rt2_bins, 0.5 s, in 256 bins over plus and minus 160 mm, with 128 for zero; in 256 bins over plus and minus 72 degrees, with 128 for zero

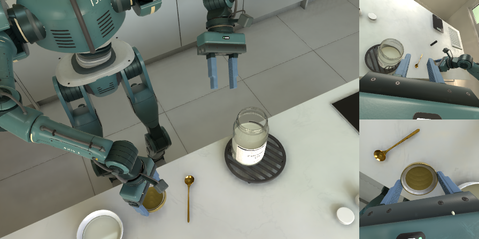R 587 -13 54, 10 13 -99, 73 -68 -2, 85. L 509 250 291, 74 -33 -59, -14 -93 35, 42. Camera 991 -32 920, -56 18 -81, 42 90 -8

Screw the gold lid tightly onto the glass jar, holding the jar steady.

0 115 138 180 172 97 131 69 126 85 129 74 141 116 14
